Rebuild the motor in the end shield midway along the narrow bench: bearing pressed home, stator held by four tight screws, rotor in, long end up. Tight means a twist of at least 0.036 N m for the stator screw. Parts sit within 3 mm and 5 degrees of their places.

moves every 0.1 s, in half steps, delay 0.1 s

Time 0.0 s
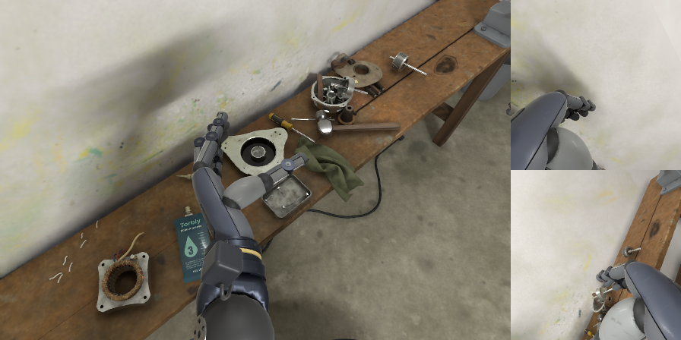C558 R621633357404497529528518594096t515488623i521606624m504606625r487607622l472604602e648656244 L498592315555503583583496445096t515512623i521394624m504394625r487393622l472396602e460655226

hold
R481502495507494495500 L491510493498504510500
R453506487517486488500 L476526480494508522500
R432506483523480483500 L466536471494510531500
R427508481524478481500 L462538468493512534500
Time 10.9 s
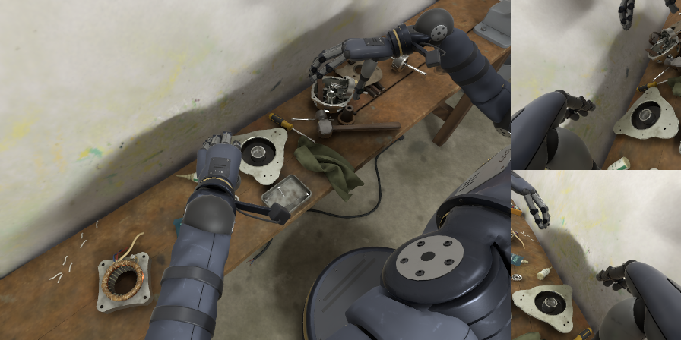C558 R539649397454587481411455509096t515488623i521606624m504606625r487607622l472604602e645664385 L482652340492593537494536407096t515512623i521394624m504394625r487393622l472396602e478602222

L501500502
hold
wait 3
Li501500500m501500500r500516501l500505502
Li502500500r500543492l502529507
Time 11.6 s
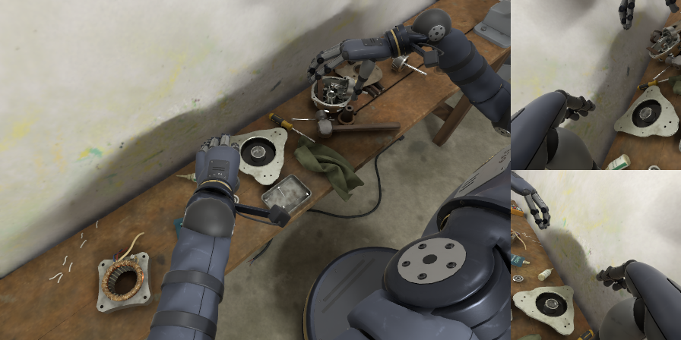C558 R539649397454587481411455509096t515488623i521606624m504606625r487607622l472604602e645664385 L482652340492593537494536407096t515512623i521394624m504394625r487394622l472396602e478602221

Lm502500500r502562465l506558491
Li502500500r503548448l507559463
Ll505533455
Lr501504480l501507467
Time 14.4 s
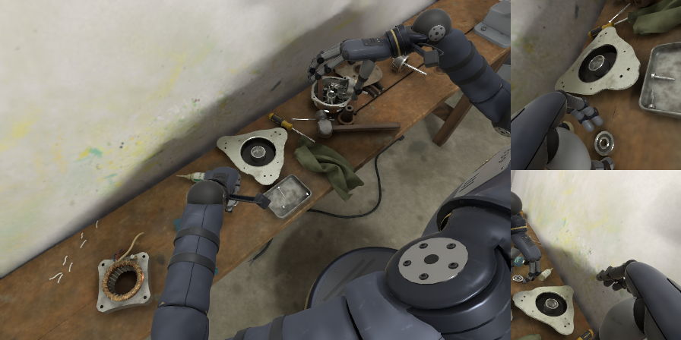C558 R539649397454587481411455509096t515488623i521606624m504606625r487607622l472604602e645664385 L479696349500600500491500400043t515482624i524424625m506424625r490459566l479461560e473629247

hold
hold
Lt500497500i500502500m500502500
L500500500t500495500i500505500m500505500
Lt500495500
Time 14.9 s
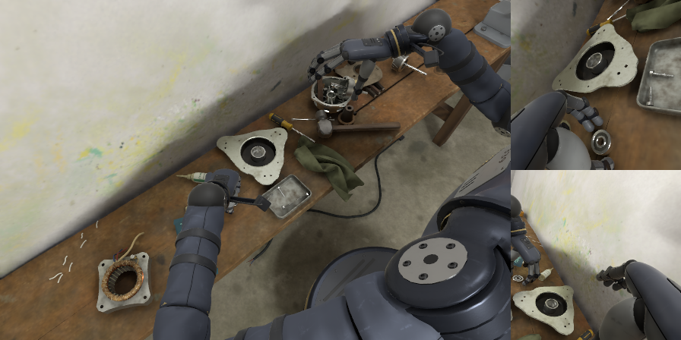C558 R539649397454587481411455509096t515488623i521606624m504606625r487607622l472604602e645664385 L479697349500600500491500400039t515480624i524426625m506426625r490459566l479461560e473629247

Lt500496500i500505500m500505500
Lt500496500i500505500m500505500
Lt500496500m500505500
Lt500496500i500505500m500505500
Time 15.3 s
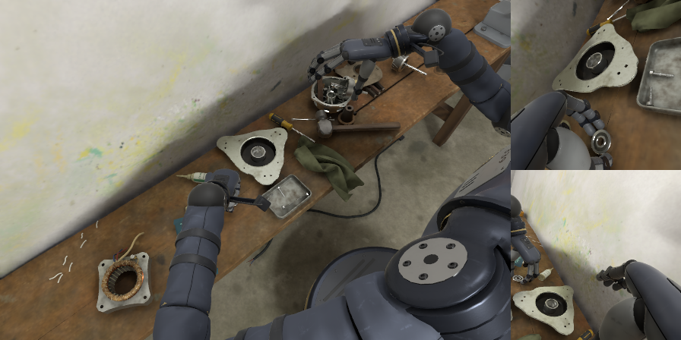C558 R539649397454587481411455509096t515488623i521606624m504606625r487607622l472604602e645664385 L479697349500600500491500400029t515476624i524432625m506432625r490459566l479461560e473629247

Lt500495500i500505500m500505500
Lt500498500i500501500m500501500
Lt501490498i499503499m500503499r500500499l500500499
Lt501482495i499507498m500506497r500500497l500500497
Lt502479493i499509497m500509496
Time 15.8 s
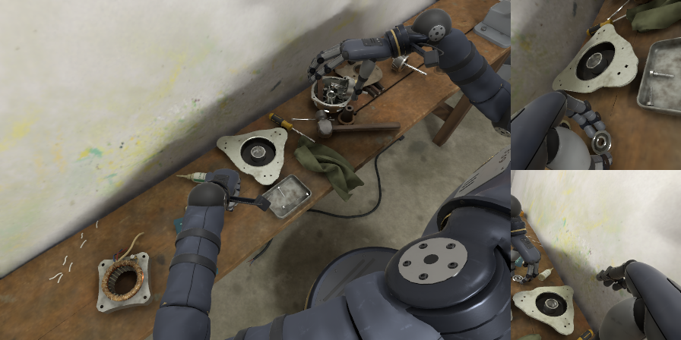C558 R539649397454587481411455509096t515488623i521606624m504606625r487607622l472604602e645664385 L479697349500600500491500400025t515474625i524433625m506434625r490459565l479461559e473629247

Lt501481494r500500497l501500497
Lt501480494i498511497m500511496r500500497l501499497
L500484500
L500466500r500500497l500500498
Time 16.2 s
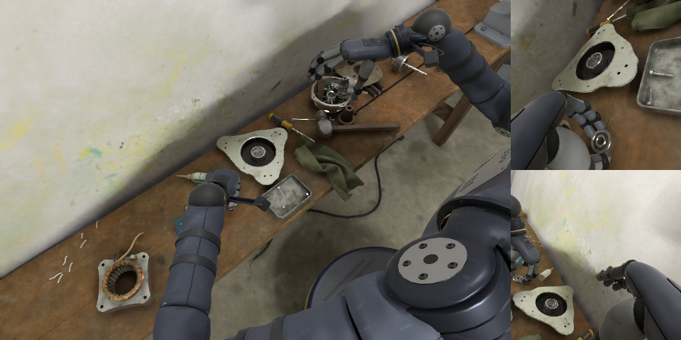C558 R539649397454587481411455509096t515488623i521606624m504606625r487607622l472604602e645664385 L479696349500600500491500400024t515473624i524433625m506435625r490460561l479460555e473629247

L502448506i499511497r500500497l500500498
L508438514503500501500
R500500500 L518444538509500505500e491492519
L532460565515500509500r499499498l500499498
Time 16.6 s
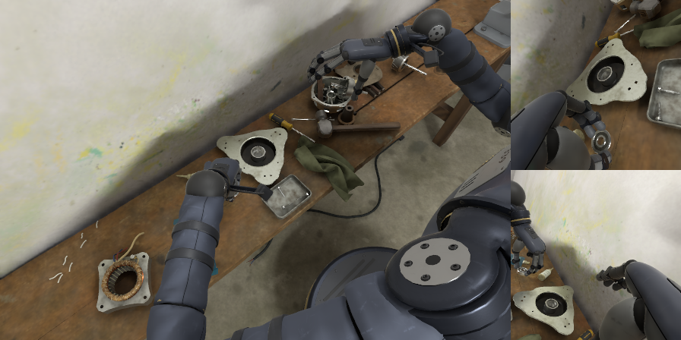C558 R539649397454587481411455509096t515488623i521606624m504606625r487607622l472604602e645664385 L480684352498600503492503400024t515473624i524434625m506435625r491460558l479460553e472626248

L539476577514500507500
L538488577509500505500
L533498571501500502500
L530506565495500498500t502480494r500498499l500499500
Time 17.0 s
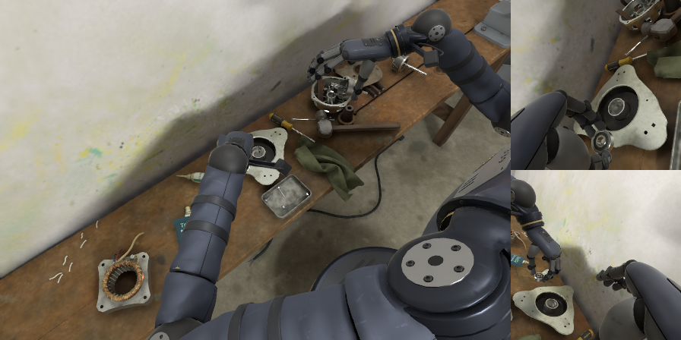C558 R539649397454587481411455509096t515488623i521606624m504606625r487607622l472604602e645664385 L488681369494599509491509401024t515473624i524434625m506435625r490459557l479459551e472633262

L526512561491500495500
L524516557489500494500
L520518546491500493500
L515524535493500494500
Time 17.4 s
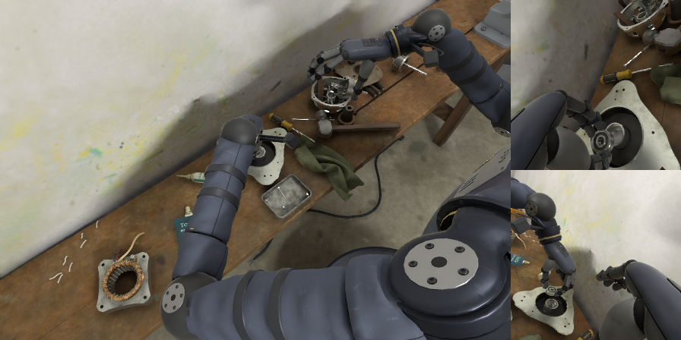C558 R539649397454587481411455509096t515488623i521606624m504606625r487607622l472604602e645664385 L493685381499600502491502400024t515473624i524434625m506435625r490457556l478458551e475636277

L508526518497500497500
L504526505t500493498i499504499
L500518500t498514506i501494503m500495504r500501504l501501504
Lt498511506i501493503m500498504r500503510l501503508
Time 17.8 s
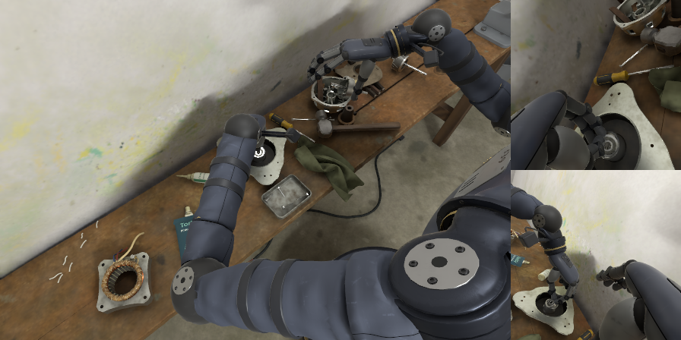C558 R539649397454587481411455509096t515488623i521606624m504606625r487607622l472604602e645664385 L494689383500600501491501400000t516456620i523443623m506445621r490458557l478459552e476638281

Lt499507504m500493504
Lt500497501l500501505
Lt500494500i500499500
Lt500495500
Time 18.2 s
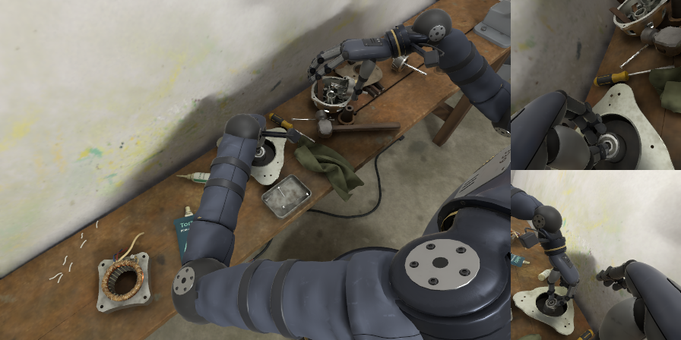C558 R539649397454587481411455509096t515488623i521606624m504606625r487607622l472604602e645664385 L494689383500600501491501400006t515462625i524436626m506444622r490460566l479461560e476638281

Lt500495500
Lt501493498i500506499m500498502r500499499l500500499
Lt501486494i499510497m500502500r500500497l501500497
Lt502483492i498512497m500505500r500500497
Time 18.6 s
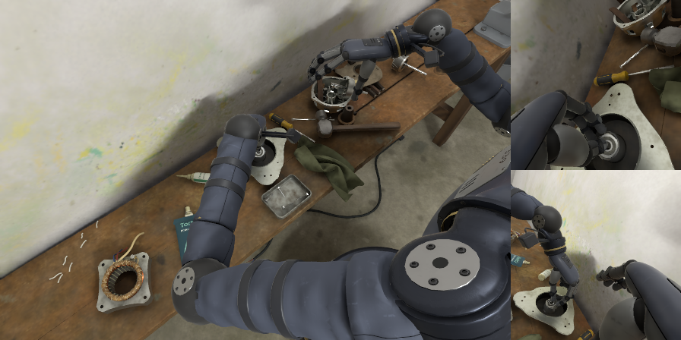C558 R539649397454587481411455509096t515488623i521606624m504606625r487607622l472604602e645664385 L494689383500600501491501400000t516453623i523441625m506445622r490460565l479461559e476638281

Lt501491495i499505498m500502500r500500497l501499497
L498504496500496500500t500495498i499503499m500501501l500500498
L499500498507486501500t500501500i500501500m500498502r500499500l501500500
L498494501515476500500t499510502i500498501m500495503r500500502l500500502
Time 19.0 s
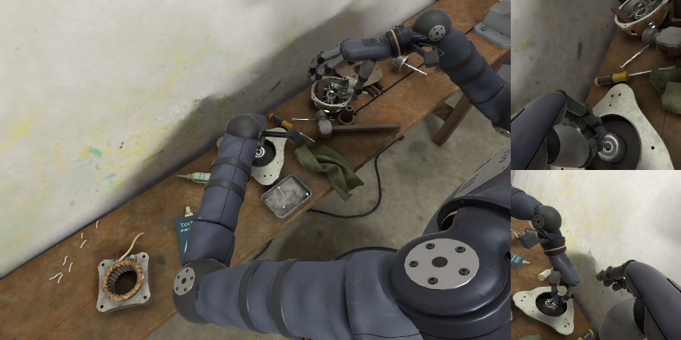C558 R539649397454587481411455509096t515488623i521606624m504606625r487607622l472604602e645664385 L494689384499600503496503400000t516452622i523443624m506445622r490460562l479461556e477639280

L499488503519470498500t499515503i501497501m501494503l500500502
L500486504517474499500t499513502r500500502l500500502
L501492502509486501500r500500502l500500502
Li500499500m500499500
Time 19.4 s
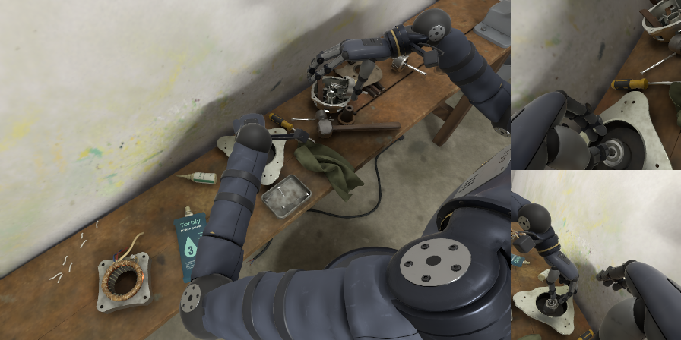C558 R539649397454587481411455509096t515488623i521606624m504606625r487607622l472604602e645664385 L494687385499599514513514402011t515466624i524440625m507440625r490460565l479461559e480644276

hold
hold
L501504497505486502500
L500510496510474502500e520526487
L500514496512472502500
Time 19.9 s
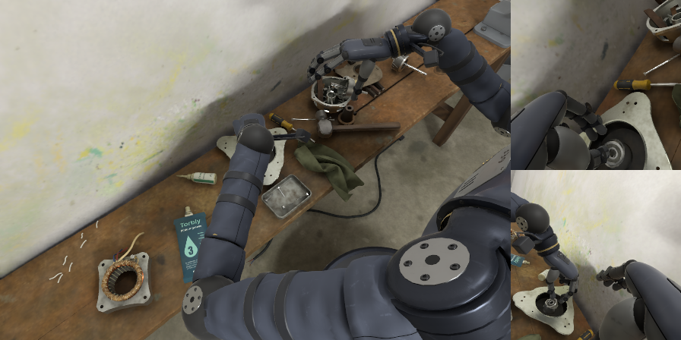C558 R539649397454587481411455509096t515488623i521606624m504606625r487607622l472604602e645664385 L494687384497599516519516403013t515467624i524439625m507439625r490460566l479461559e482647274

L501514497510478502500
L502514499505488502500
L500512500
hold
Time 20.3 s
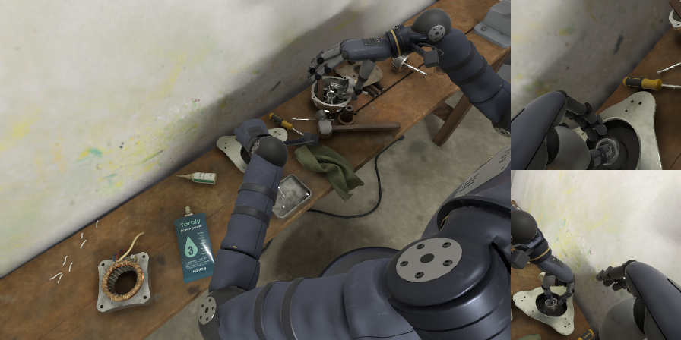C558 R539649397454587481411455509096t515488623i521606624m504606625r487607622l472604602e645664385 L494690384493598521531522408013t515467624i524439625m507439625r490460566l479461559e486651273

hold
hold
L500502500t500495500i500504500m500505500
Lt501500500
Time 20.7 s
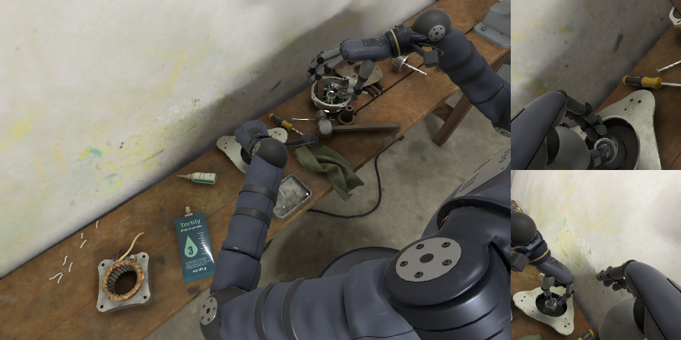C558 R539649397454587481411455509096t515488623i521606624m504606625r487607622l472604602e645664385 L494691384493598521531522408013t515467624i524439625m507439625r490460566l479461559e486651273

Li500504500m500505500
Lt500501500i500503500m500501500
Lt500494499i499501499m500502499
Lt501490498i499502499m499503498r500500497l500500497
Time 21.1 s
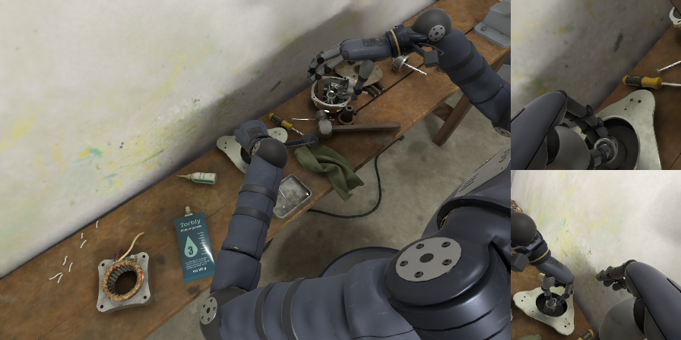C558 R539649397454587481411455509096t515488623i521606624m504606625r487607622l472604602e645664385 L494691384493598521531522408009t515467624i524443625m507443626r490460566l479461559e486651273

hold
Li500503499r500500497l501500497
Lt501493498r500500497l501499498
L500502500500498500500m500503499l501499498
Lr500500497l500500498
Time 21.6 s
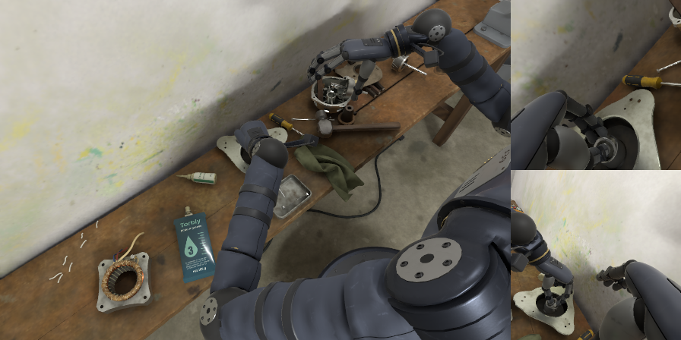C558 R539649397454587481411455509096t515488623i521606624m504606625r487607622l472604602e645664385 L494691384493598521531522408007t515465624i524443625m506443625r490460562l479460556e486651273

Lr500500497l500500498
L500498500
L500492500
L501486502t500494498i499504499r500499499l500499499
